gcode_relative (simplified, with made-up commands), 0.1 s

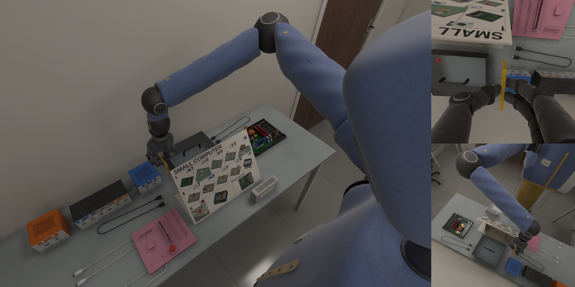R 794 -29 259, 24 3 -97, 6 100 5, 1, tips 0 -13 176, 15 11 178, -15 11 177. Base. Camera 135 196 1065, 52 -42 -74, -65 -76 -3

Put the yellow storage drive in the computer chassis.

G91 G1 X11.7 Y-21.7 Z-1.0 A0.0 B0.0 C0.0 S0.0
